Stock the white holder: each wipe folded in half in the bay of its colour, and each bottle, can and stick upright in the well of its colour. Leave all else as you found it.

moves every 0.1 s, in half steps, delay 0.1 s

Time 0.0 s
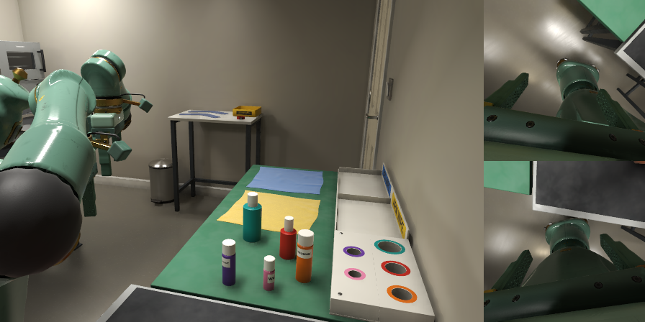C517 R430574386500600500513500401110e452537319 L423566450500600500512500401110e405545511

hold
R497494499 L497494499
R496480500e485472495 L495480499e484476500
R495464499501500497500e473450490 L495464499501500497500e474454499
R492452498e470440488 L493452500e470444497
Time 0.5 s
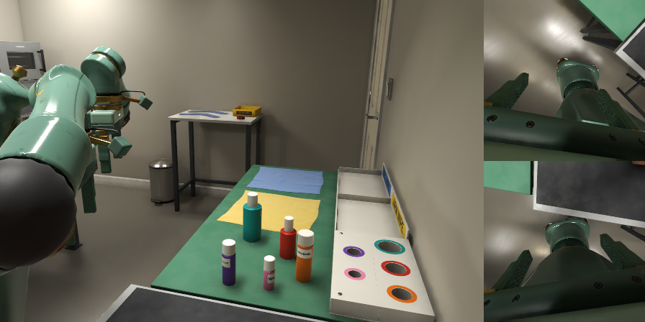C517 R430571386500600499513499401110e451535319 L422563449500600500512500401110e404543511

R495446499e469440490 L496446500e472442495
R502450499e473446493 L500450500e478446494
R502454499e477450492 L500454500e481450495
R500456500e478452494 L500456500e481450495
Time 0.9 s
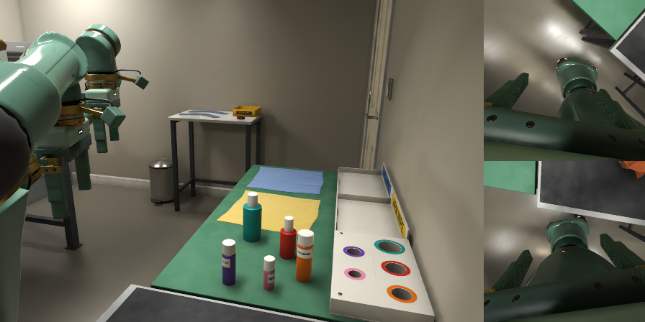C517 R429560386501600500513500401110e444521317 L422551449501600500512500401110e398530510

R500458500e479454496 L500458500e483452494
R500464500e482458497 L500464500500500500500e485456495
R502468499e485460497 L503468501e486460496
R503474501500500500500e488464495 L504474500500500500500e489464497
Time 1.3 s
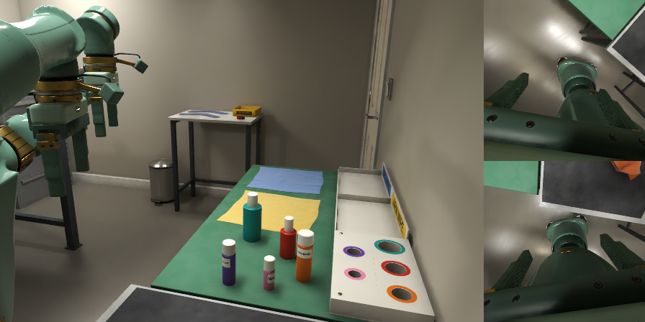C517 R429551386501600500513500401110e440511316 L422543449500600500512500401110e394520509

R503488501499500503500e495480499 Le495480499
L500498500500500500500
R502500499500500500500 L503500501
hold
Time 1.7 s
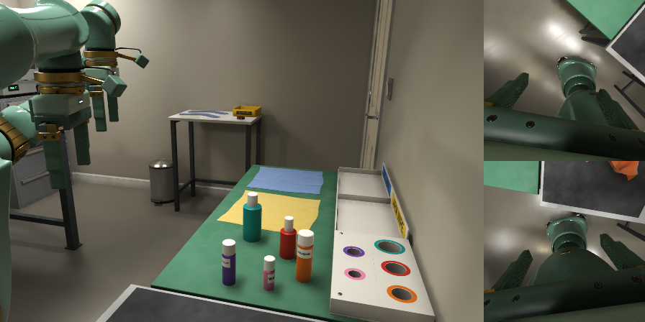C517 R430549386499600499513499401110e438507315 L423541450500600500512500401110e392515508

L497496499500500500500
hold
B501503499
B503508497
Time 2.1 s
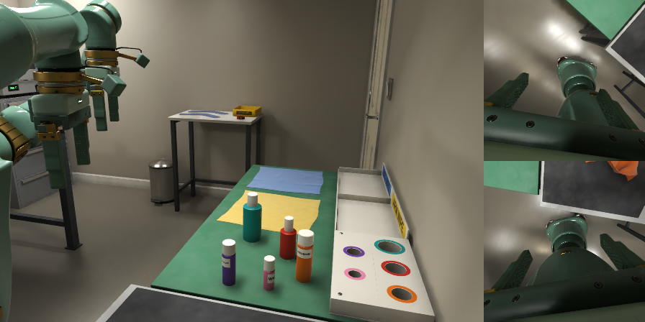C517 R430549386500600499513499401110e438507315 L423540450500600500512500401110e392515508

B506513495
B508519493
B510525491
B513530489
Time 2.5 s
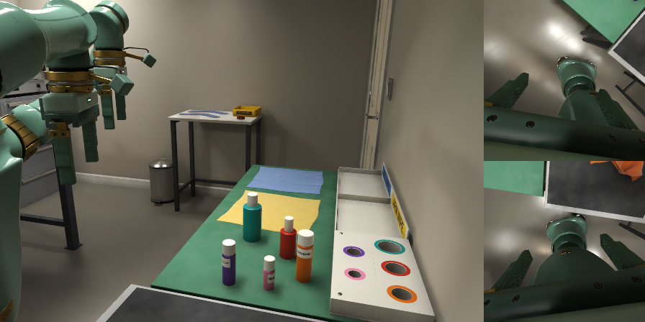C517 R432549392500600500511500401110e438507320 L426540455500600500510500401110e396515513

B515536487
B517540485
B519544484
B521549482
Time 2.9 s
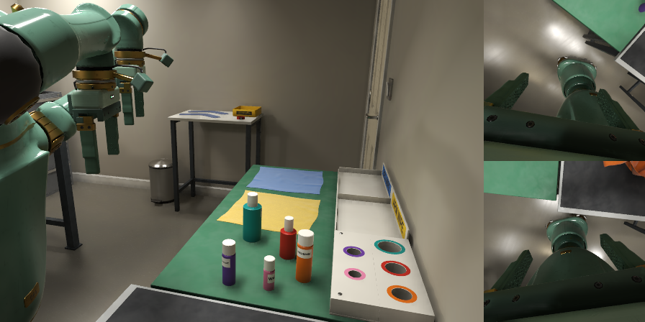C517 R437549405500600500507500400110e441507332 L434540469500600500506500400110e405515527

B523553481
L499500503 B524556480
B526559478
B526560478
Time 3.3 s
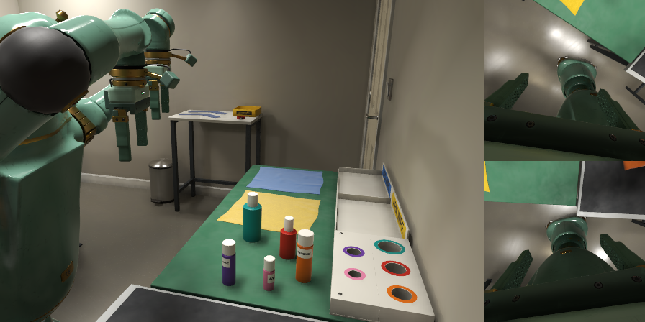C517 R446549425500600499501499400110e445507350 L446540488500600500500500400110e421515547

B527562477
B528564476
B528565476
B528565477
